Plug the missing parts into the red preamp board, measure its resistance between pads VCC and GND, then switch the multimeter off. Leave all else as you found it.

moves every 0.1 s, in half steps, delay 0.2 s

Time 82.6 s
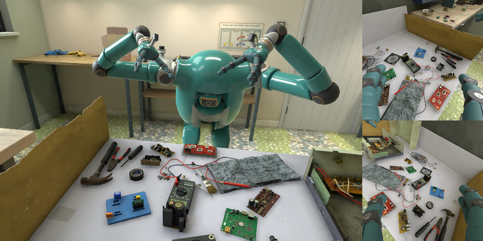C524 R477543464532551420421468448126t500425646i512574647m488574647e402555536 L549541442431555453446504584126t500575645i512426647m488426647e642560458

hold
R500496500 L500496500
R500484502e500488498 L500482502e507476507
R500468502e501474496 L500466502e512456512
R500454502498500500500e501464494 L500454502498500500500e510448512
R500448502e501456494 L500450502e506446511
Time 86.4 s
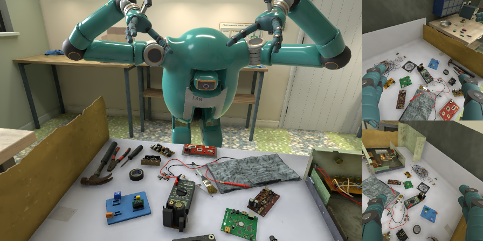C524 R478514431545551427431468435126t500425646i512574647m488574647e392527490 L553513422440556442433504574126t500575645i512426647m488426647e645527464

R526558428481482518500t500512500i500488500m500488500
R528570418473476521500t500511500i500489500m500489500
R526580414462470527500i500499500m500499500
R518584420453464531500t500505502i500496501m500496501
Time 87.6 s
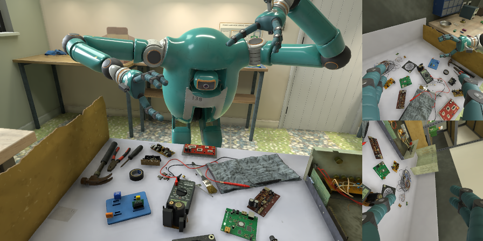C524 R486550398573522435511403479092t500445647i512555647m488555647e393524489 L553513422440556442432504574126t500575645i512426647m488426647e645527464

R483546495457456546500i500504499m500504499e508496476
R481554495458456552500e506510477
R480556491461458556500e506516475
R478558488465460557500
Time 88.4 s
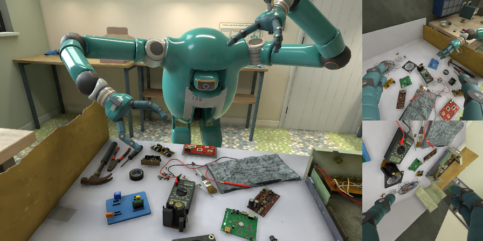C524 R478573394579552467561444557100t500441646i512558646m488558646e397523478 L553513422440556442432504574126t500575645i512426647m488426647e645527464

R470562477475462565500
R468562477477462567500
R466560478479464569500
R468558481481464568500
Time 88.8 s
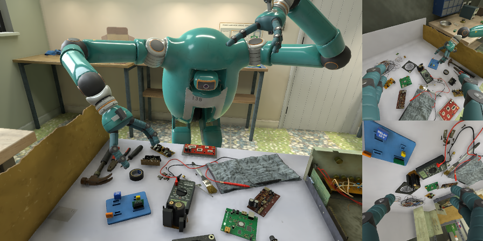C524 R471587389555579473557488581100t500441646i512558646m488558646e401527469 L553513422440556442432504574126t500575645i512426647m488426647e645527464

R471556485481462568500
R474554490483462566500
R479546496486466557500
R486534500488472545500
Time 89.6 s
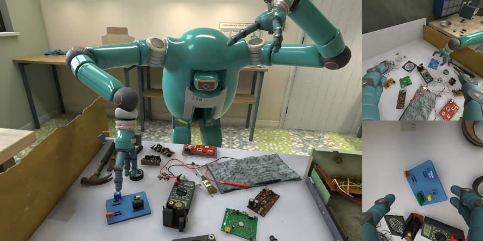C524 R461606384498594465505535594100t500441646i512558646m488558646e410533456 L553513422440556442432504574126t500575645i512426647m488426647e645527464

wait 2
R512492490489490506500t500509500i500492500m500492500
R527486479482478511500t500514500i500488500m500488500
R541498465500468512500t500512500i500488500m500488500
R547514455524464512500i500488500m500488500
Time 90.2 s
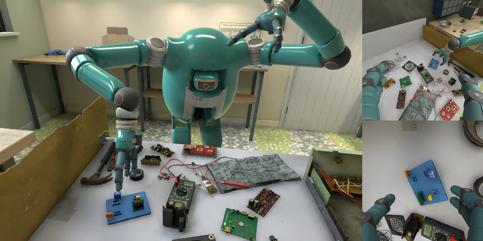C524 R462606384498593463502537593097t500442646i512557646m488557646e410533455 L553513422440556442433504574126t500575645i512426647m488426647e645527464

R536528461544468509500t500503500i500488500m500488500
R518532477554474505500t500503500i500488500m500488500
R508528488551482501500t500506500i500488500m500488500
R503520495541488501500t500508500i500488500m500488500
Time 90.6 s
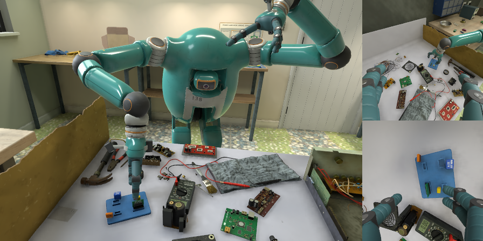C524 R470608376498597475477524594071t500454646i512542646m488542646e422537445 L553513422440556442432504574126t500575645i512426647m488426647e645527464

R500512498522492500500t500511500i500488500m500488500
Rt500512500i500488500m500488500
Rt500512500i500489500m500489500
Rt500512500i500495500m500495500
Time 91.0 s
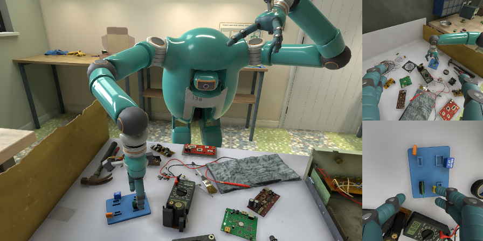C524 R472613375499600505467495594049t500462646i512528647m488528647e436541436 L553513422440556442432504574126t500575645i512426647m488426647e645527464

Rt500513500i500495500m500495500
Rt500503499
Rt500508497i500491498m500491498
Rt500503500i500498500m500498500
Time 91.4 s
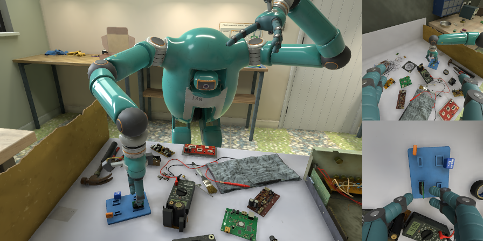C524 R472613375499600505466495594026t500476646i512519647m488519647e436541436 L553513422440556442432504574126t500575645i512426647m488426647e645527464

R500510500i500498500m500498500
R500524498498502500500t500502501i500501501m500501501
R498532498i500498500m500498500
R498528500t500505498i500495499m500495499
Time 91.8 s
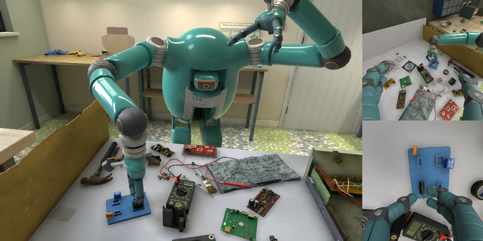C524 R471613375499600505467495594016t500482645i512514646m488514646e436541436 L553513422440556442432504574126t500575645i512426647m488426647e645527464

R500522502t500501500i500499500m500499500
R500518500t500501500i500502500m500502500
R500510500t500499501
hold
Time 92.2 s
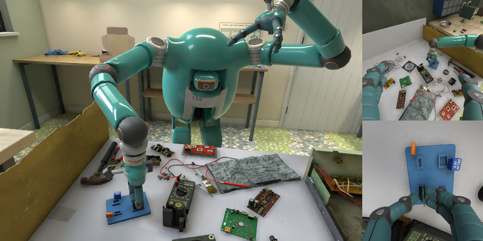C524 R471619375499600504467496594010t500485644i512512646m488512646e436544437 L553513422440556442432504574126t500575645i512426647m488426647e645527464

hold
Rt500502500i500498500m500498500
Rt500505500i500496500m500496500
hold
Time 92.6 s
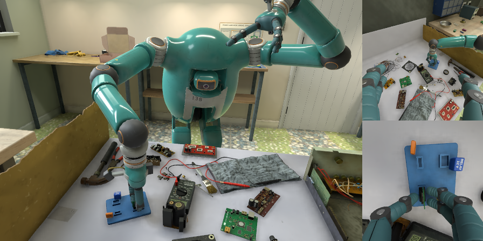C524 R471621375499600504467496594014t500484645i512515646m488515646e436545437 L553513422440556442432504574126t500575645i512426647m488426647e645527464

Rt500505500i500496500m500496500
Rt500505500i500496500m500496500
Rt500505500i500496500m500496500
Rt500501500i500499500m500499500
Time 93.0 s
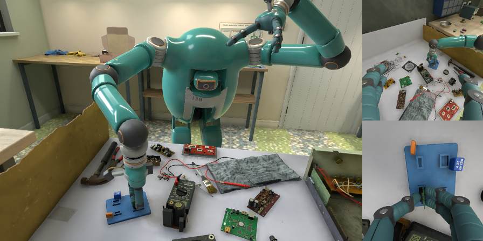C524 R471621375499600504467496594005t500489645i512511646m488511646e436545437 L553513422440556442432504574126t500575645i512426647m488426647e645527464

Rt500503498i500498499m500498499
Rt500506497i500495498m500495498
hold
Rt500507497
Ri500495498m500495498
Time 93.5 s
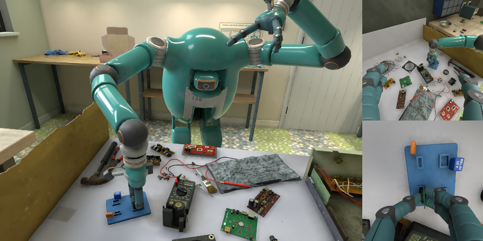C524 R471620375499600504467496594002t500490645i512510647m488510647e436545437 L553513422440556442432504574126t500575645i512426647m488426647e645527464

hold
Rt500507497i500494498m500494498
R500492500t500515493i500488495m500488495
R500482500t500524486i500481490m500481490
R500468500t500526484i500479489m500479489
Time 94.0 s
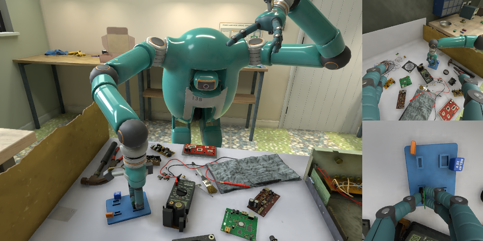C524 R471620375499600504467496594002t500491645i512510647m488510647e436545437 L553513422440556442432504574126t500575645i512426647m488426647e645527464

R500460502500498500500t500526484m500479489
R506458511500486500500
R515462526500468498500
R524468547500450498500
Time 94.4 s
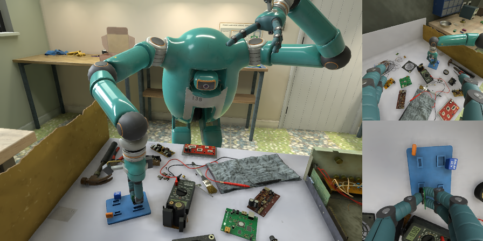C524 R471614375499600504467496594000t500492645i512509646m488509646e435542437 L553513422440556442433504574126t500575645i512426647m488426647e645527464

R534474567500438498500
R542480578500432498500
R542484580500432498500
R545488582500430498500
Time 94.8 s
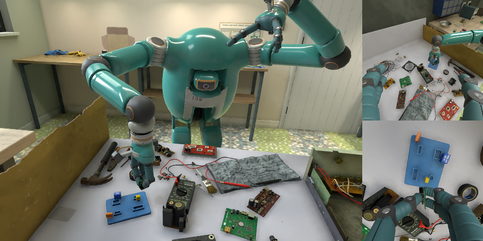C524 R476607385499600502437497578000t500492645i512509646m488509646e429538440 L553513422440556442433504574126t500575645i512426647m488426647e645527464

R545492582500430498500
R542494580500430498500e491488506
R542496580500432498500
R545498582500432500500
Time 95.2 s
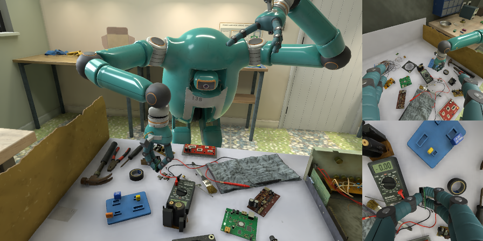C524 R486605403499600500407499536000t500492645i512509646m488509646e424536443 L553513422440556442433504574126t500575645i512426647m488426647e645527464

R545498582500430500500
R543500582500430500500
R542502580500432500500
R544504580498432500500
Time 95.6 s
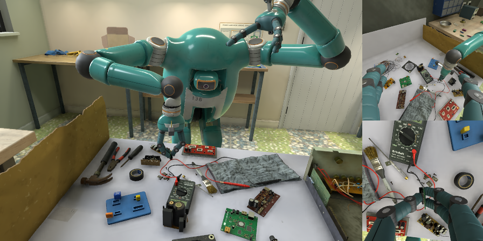C524 R495604420499600498401499484000t500492645i512509646m488509646e424535443 L553513422440556442433504574126t500575645i512426647m488426647e645527464

R545506582498430502500e537508477
R543508582500430502500
R542510580500432502500
R542516580498432502500
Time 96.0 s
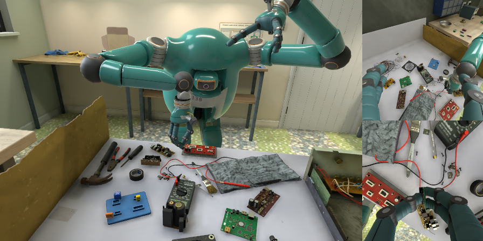C524 R504605438499600496422497437000t500492645i512509646m488509646e430537439 L553513422440556442432504574126t500575645i512426647m488426647e645527464

R542518578498432502500
R535524563498442502500
R524530545500454502500
R512524524500472500500
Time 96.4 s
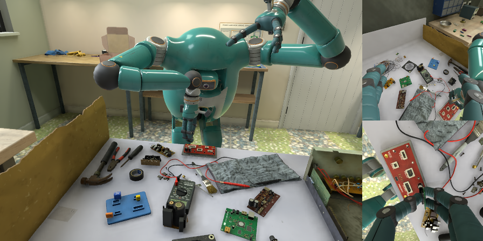C524 R513608455499600495464495407000t500492645i512509646m488509646e443542433 L553513422440556442432504574126t500575645i512426647m488426647e645527464

R504510510
R500500502500498500500
Rt500524486i500478489
hold
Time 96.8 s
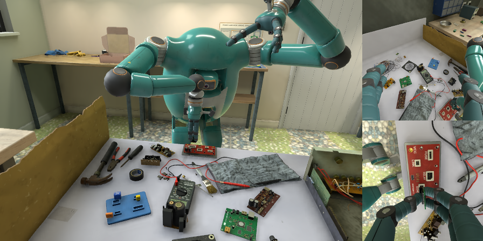C524 R516612461500600494486494401000t500492644i512509646m488509646e449547432 L553513422440556442432504574126t500575645i512426647m488426647e645526464

R500502500
R496510501498502502500
R494518503496502503500
R496518503496502503500
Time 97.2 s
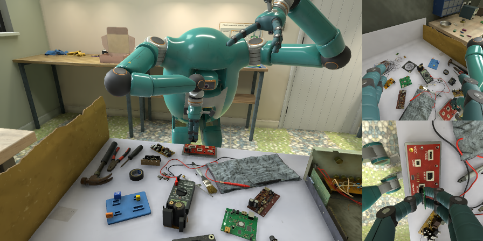C524 R516612461500600494486494401000t500492645i512509646m488509646e450546432 L553513422440556442432504574126t500575645i512426647m488426647e645527464

R498514500e504504499
R500508498e502498498
hold
R500500500
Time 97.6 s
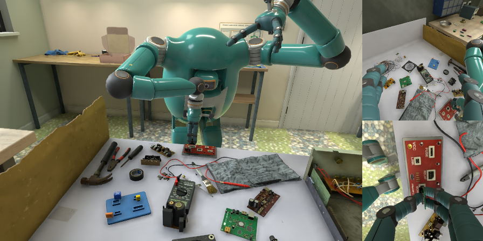C524 R515616462498600492485492401000t500492645i512509646m488509646e451549432 L553513422440556442432504574126t500575645i512426647m488426647e645527464

hold
hold
R500502500
R500504500502502500500
R500506500
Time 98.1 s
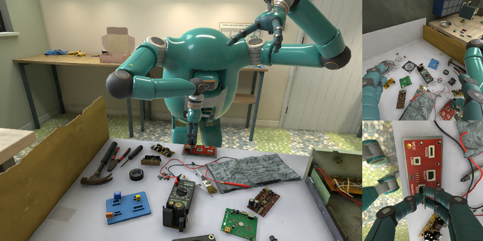C524 R515616462498600492485492401000t500492645i512509646m488509646e451548432 L553513422440555442432504574126t500575645i512426647m488426647e645527464

R500508500
R500508500
R500508500
R500510502
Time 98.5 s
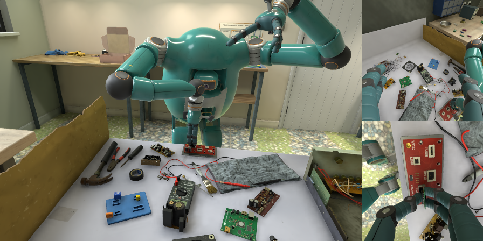C524 R515618462498600493484493402000t500492645i512509646m488509646e450549432 L553513422440556442432504574126t500575645i512426647m488426647e645527464

R500512502
R498514502
R498518502
hold
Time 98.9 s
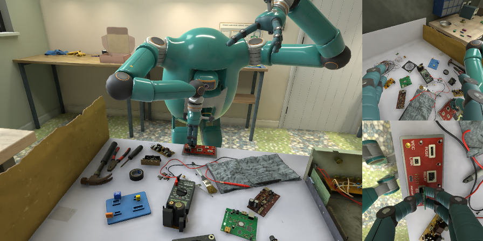C524 R516619462498600492484492402000t500492644i512509646m488509646e450550432 L553513423440556442432504574126t500575645i512426647m488426647e645527464

Rt500525485i500479490
hold
hold
R500504500
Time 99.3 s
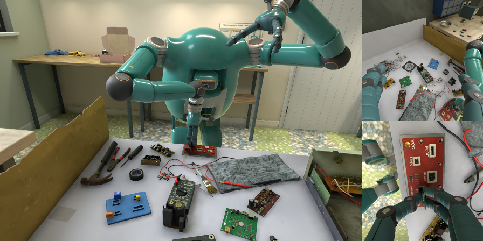C524 R515620462498600492484492402000t500492644i512509646m488509646e450551433 L553513423440556442432504574126t500575645i512426647m488426647e645527464

R500498500t500519490i500484493m500484493
Rt500507497i500494498m500494498
Rt500499500i500501500m500501500
Rt500498500i500502500m500502500
Rt500497499i500503499m500503499
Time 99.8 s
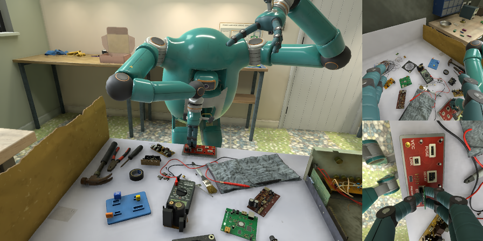C524 R515619462498600493484492402001t500492645i512509647m488509647e450550433 L553513422440556442432504574126t500575645i512426647m488426647e645527464

hold
Rt500498500i500502500
Rt500498500m500501500
Rt500497501m500501501
Ri500501500m500501501
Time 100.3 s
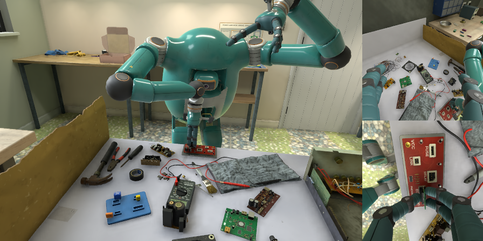C524 R515619462498600493484493402008t500488644i512513646m488513646e450550433 L553513422440556442432504574126t500575645i512426647m488426647e645527464

Rt500498501i500501500
Rm500501500
hold
R500498500
R500488502
R500476502
R500462500
R497454494t500496500i500504500m500503500
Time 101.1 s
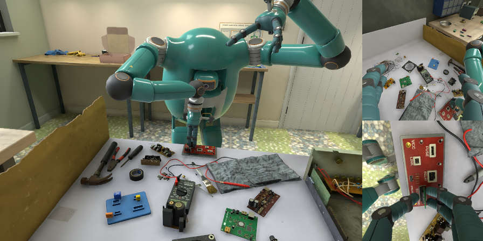C524 R515618462498600493484493402012t500485645i512514646m488514646e450550432 L553513422440556442432504574126t500575645i512426647m488426647e645527464

R486458476498504498500
R470468455495506497500i500503500
R451476431493510497500
R438482413491512497500
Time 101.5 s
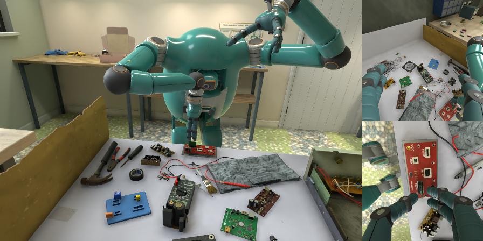C524 R514610460499600492483492402016t500483645i512516646m488516646e448544432 L553513422440555442432504574126t500575645i512426647m488426647e645527464

R433488406489514498500
R433492404489512498500
R433492404491512497500e435460546
R433494404493512497500
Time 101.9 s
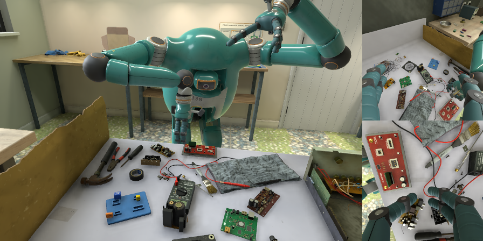C524 R502605442500599486475487404019t500481645i512517646m488517646e429535439 L553513422440555442433504574126t500575645i512426647m488426647e645527464

R432498402494514499500
R433500404494514499500
R433502404496512499500
R433504404496512499500
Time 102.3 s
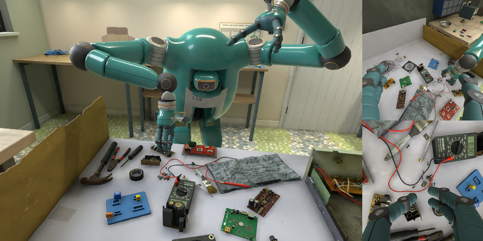C524 R488604421500598481465483408019t500481645i512517646m488517646e417528448 L553513423440555442433504574126t500575645i512426647m488426647e645527464

R433504404498512500500
R433506404500514500500
R433510404500514498500
R435514406500512498500e512508488
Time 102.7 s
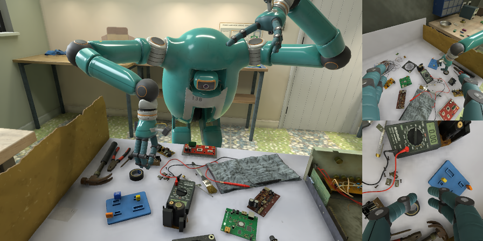C524 R473605400499598479457481412019t500481645i512517646m488517646e414527452 L553513422440556442432504574126t500575645i512426647m488426647e645527464

R433518406502512498500
R437522407502512498500
R448532426502512498500
R465536449502510498500
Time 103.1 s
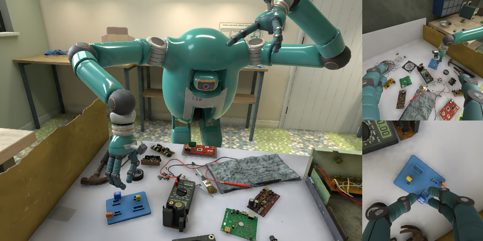C524 R459607380499598481448483416019t500481645i512517646m488517646e417530449 L553513423440556442432504574126t500575645i512426647m488426647e645527464

R481524475
hold
hold
hold
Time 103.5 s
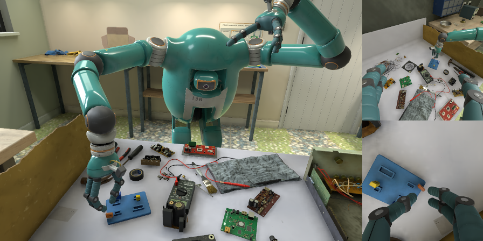C524 R451614368500598483442486419019t500481645i512517646m488517646e422536444 L553513422440556442432504574126t500575645i512426647m488426647e645527464

R503514504500502502500
R505528503502506502500t500504499i500498499m500497499
R504532501t500502500i500498500m500498500
R502526498t500503499
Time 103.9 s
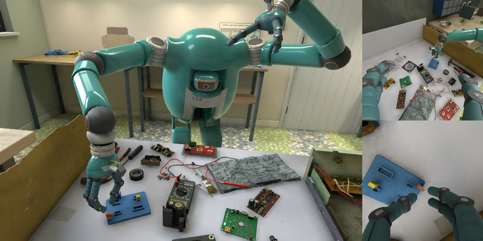C524 R451614368499598482442485420019t500481645i512517646m488517646e422536444 L553513422440556442432504574126t500575645i512426647m488426647e645527464

R500520498t500505498i500496499m500496499
R500516498t500501500i500500501m500499500
Rt500499501m500501500
Ri500501501m500502501
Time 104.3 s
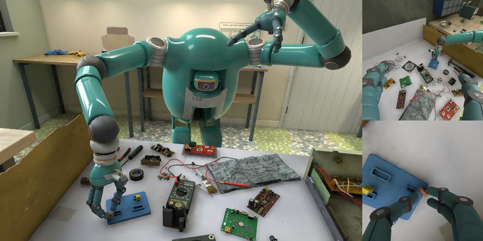C524 R452620368499599483440486421013t500485644i512515646m488515646e424539443 L553513422440556442432504574126t500575645i512426647m488426647e645527464

R500502500t500501502i500496500m500497501
Rt500503501i500494499
Rt500503501i500494500m500495500
Rt500504500i500495500m500494500
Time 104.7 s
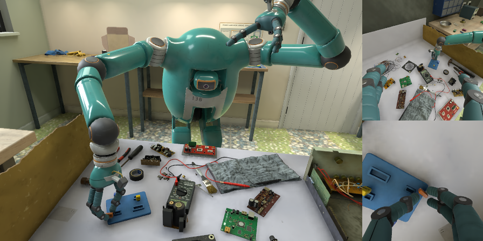C524 R452621368499599483440486421011t500486645i512515647m488515647e425540443 L553513423440555442432504574126t500575645i512426647m488426647e645527464

Rt500504500i500495500m500494499
Rt500505500i500495500m500494500
Rt500501499i500498499m500499499
Rt500504498i500496498m500498499
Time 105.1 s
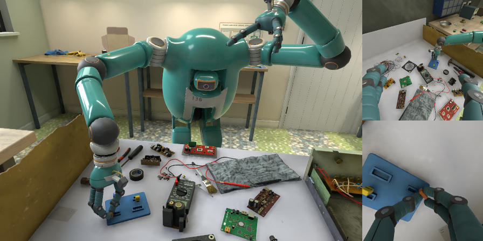C524 R452621368499599483440486421002t500490645i512509647m488509647e425540443 L553513423440556442432504574126t500575645i512426647m488426647e645527464

Rt500506497i500495497m500496498
Rm500496498
Ri500495498
Rm500497499
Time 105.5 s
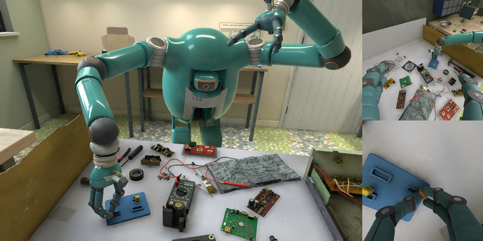C524 R452621368499599483440486421000t500491645i512508647m488507647e425540443 L553513422440556442432504574126t500575645i512426647m488426647e645527464

Rt500504498i500496498m500498499
R500500500t500507497i500493498m500496499
R500492500t500516492i500487494m500489495
R500480502t500518491i500485493m500487494
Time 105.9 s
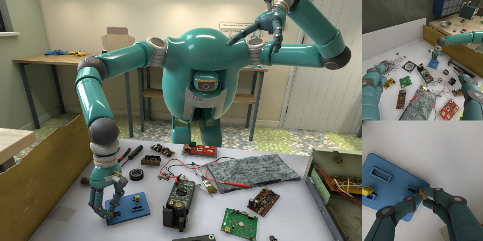C524 R452621368499599483440486421000t500491645i512508646m488507646e425540443 L553513423440555442432504574126t500575645i512426647m488426647e645527464

R500466500i500484493m500487494
R502458500498500500500t500517491i500483492
R517454513496500501500m500491496
R534458535492500501500m500490495
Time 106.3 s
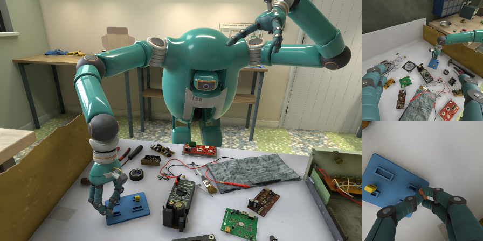C524 R452617368499599483440486421000t500494644i512508647m488503645e424538443 L553513422440556442433504574126t500575645i512426647m488426647e645527464

R557464561488500502500
R575472580486500500500
R585478589488500500500i500481491
R587486590489500498500t500519489i500479490m500489494e493484507
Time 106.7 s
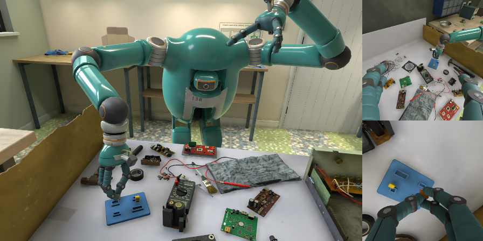C524 R459608375497597477441480422000t500494644i512508647m488501644e418531447 L553513422440556442433504574126t500575645i512426647m488426647e645527464

R587490590491502497500t500520488i500478489m500488493
R587492590493502497500t500522487i500477488m500487493
R587496592497500496500i500476487m500487492
R585498591499500496500t500522487m500486492
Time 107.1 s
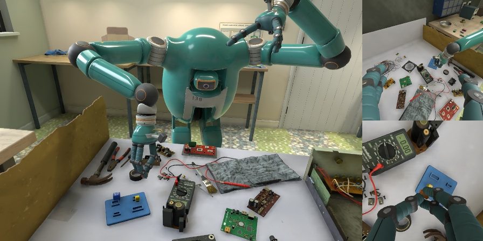C524 R477605394498595468440473424000t500495644i512508647m488500644e416528449 L553512422440555442432504574126t500575645i512426647m488426647e645526464

R586500588503500495500i500475486
R586502588507500495500e556522460
R586504588510500496500e569524455
R585506589512502498500e585530455
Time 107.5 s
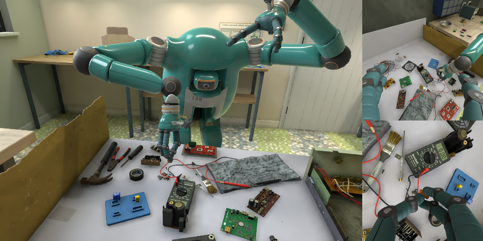C524 R495604414500594467439474425000t500495644i512508647m488499643e423532444 L553513422440556442433504574126t500575645i512426647m488426647e645527464

R585510589513502502500
R586512586515500504500
R586518586517500505500
R582524583516500507500
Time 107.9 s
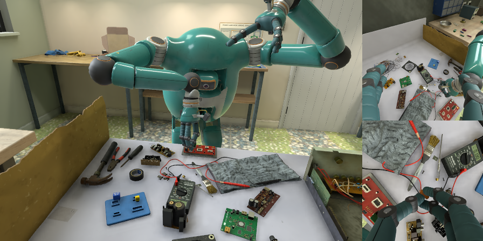C524 R514605434501597474438480424000t500495644i512508647m488499643e440539434 L553513422440556442432504574126t500575645i512426647m488426647e645527464

R565532568512500508500
R547534547509500507500
R523524524
R507510507502500502500
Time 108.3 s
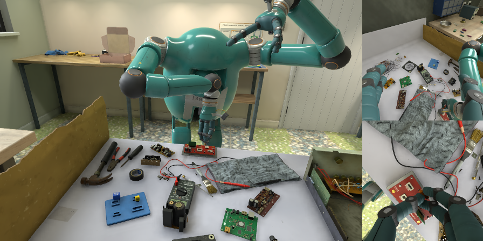C524 R530611451496599484439485422000t500495644i512508647m488499643e465548429 L553513422440556442432504574126t500575645i512426647m488426647e645527464

R500502500
hold
R500500500500502498500
R500504502497510492500
